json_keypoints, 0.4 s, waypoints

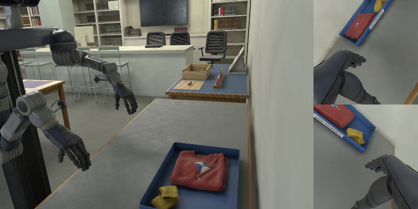R 396 -222 163, 1 -1 -100, 100 -2 1, 96, tips 15 -10 124, 21 100 126, 4 104 125, -12 104 121, -28 103 103. L 337 280 163, 0 0 -100, -90 43 0, 96, tips 15 10 124, 21 -104 125, 4 -104 126, -13 -105 122, -28 -103 103. Base. Camera 912 -809 599, -32 89 -32, 95 32 -5
{"right": {"points": [394.4, -221.1, 283.0, 337.6, -220.5, 162.5, 453.5, -223.3, 163.6], "thumb": [14.8, -10.3, 123.6], "index": [20.9, 100.0, 126.0], "middle": [3.7, 104.5, 125.4], "ring": [-12.4, 104.4, 121.4], "little": [-28.3, 103.3, 102.9]}, "left": {"points": [337.0, 279.8, 282.6, 284.6, 304.7, 162.7, 389.0, 254.3, 162.6], "thumb": [15.2, 10.3, 123.6], "index": [21.3, -103.8, 124.9], "middle": [3.6, -103.9, 125.5], "ring": [-12.7, -104.7, 121.8], "little": [-28.2, -103.0, 103.0]}, "base": [0.0, 0.0, 0.000]}

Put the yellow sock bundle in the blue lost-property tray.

{"right": {"points": [388.4, -221.2, 282.7, 330.5, -221.8, 162.7, 446.3, -222.5, 162.7], "thumb": [14.8, -10.2, 123.2], "index": [21.1, 103.7, 124.7], "middle": [3.7, 104.8, 124.6], "ring": [-12.4, 104.5, 121.3], "little": [-28.2, 103.5, 102.9]}, "left": {"points": [336.5, 280.0, 282.1, 284.1, 304.4, 162.1, 388.5, 254.7, 162.1], "thumb": [15.4, 9.9, 123.9], "index": [21.2, -103.8, 125.0], "middle": [3.7, -103.6, 126.0], "ring": [-12.7, -105.0, 121.8], "little": [-28.1, -103.2, 103.1]}}
